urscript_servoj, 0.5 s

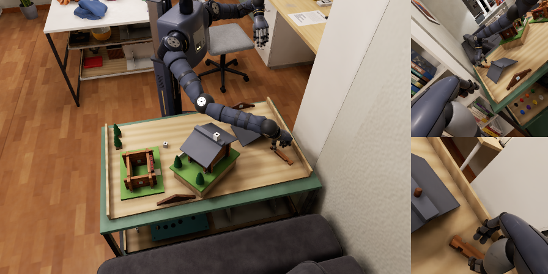R joints 62 32 -42 42 83 -71 -70, 694 -323 56, 9 -5 -99, 48 88 0, 30, tips 15 24 125, 23 69 126, 6 70 125, -10 40 66, -22 39 59. L joints 30 66 -6 135 99 -71 -6, 389 190 275, 13 -22 -97, -48 84 -26, 96, tips 15 12 123, 21 -106 124, 4 -106 125, -13 -107 122, -28 -104 102. Torso joints 614. Base. Camera 761 -1305 1144, -28 61 -74, 91 42 -1
servoj([1.0872, 0.5651, -0.7387, 0.7261, 1.4505, -1.2394, -1.2163]) # right
rq_move(175) # right
set_thumb([0.015, 0.024, 0.125]) # right
set_index([0.023, 0.069, 0.126]) # right
set_middle([0.006, 0.070, 0.125]) # right
set_ring([-0.010, 0.040, 0.066]) # right
set_little([-0.022, 0.039, 0.059]) # right
servoj([0.5305, 1.1487, -0.1090, 2.3518, 1.7211, -1.2449, -0.1089]) # left
rq_move(0) # left
set_thumb([0.015, 0.012, 0.123]) # left
set_index([0.021, -0.106, 0.124]) # left
set_middle([0.004, -0.106, 0.125]) # left
set_ring([-0.013, -0.107, 0.122]) # left
set_little([-0.028, -0.104, 0.102]) # left
set_torso([0.614])
set_base([0.000, 0.000, 0.0000])

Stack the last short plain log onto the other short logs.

servoj([1.0682, 0.5481, -0.7374, 0.7011, 1.4408, -1.2056, -1.2347]) # right
rq_move(174) # right
set_thumb([0.015, 0.024, 0.124]) # right
set_middle([0.006, 0.071, 0.125]) # right
set_little([-0.022, 0.039, 0.060]) # right
set_base([0.000, 0.000, -0.0003])
